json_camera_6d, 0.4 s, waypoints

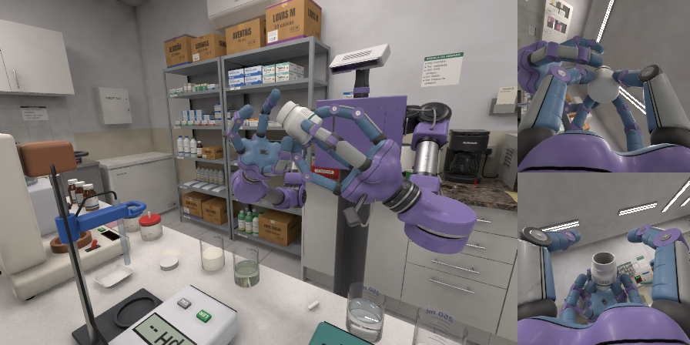R 43 -111 480, 29 -56 -78, 11 83 -55, 116, tips 0 -68 179, 68 0 179, 0 68 179, -68 0 179. L 100 -80 451, -76 -62 20, -26 1 -97, 52, tips 0 36 178, 36 0 178, 0 -36 178, -35 0 178. Camera 446, -3 -97 -24
{"right": {"position": [0.043, -0.111, 0.480], "rotation": [-0.949, -0.073, -0.306, 0.114, 0.827, -0.551], "gripper": 0.116, "thumb": [0.000, -0.068, 0.179], "index": [0.068, 0.000, 0.179], "middle": [0.000, 0.068, 0.179], "ring": [-0.068, 0.000, 0.179]}, "left": {"position": [0.100, -0.080, 0.451], "rotation": [-0.594, 0.787, 0.169, -0.261, 0.010, -0.965], "gripper": 0.052, "thumb": [0.000, 0.036, 0.178], "index": [0.036, 0.000, 0.178], "middle": [0.000, -0.036, 0.178], "ring": [-0.035, 0.000, 0.178]}}

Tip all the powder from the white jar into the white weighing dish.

{"right": {"position": [0.048, -0.119, 0.468], "rotation": [-0.949, -0.074, -0.307, 0.114, 0.826, -0.552], "gripper": 0.116, "thumb": [0.000, -0.068, 0.179], "index": [0.068, 0.000, 0.179], "middle": [0.000, 0.068, 0.179], "ring": [-0.067, 0.000, 0.179]}, "left": {"position": [0.100, -0.080, 0.450], "rotation": [-0.594, 0.787, 0.169, -0.261, 0.010, -0.965], "gripper": 0.037, "thumb": [0.000, 0.013, 0.167], "index": [0.004, 0.000, 0.161], "middle": [0.000, -0.004, 0.162], "ring": [-0.005, 0.000, 0.162]}}
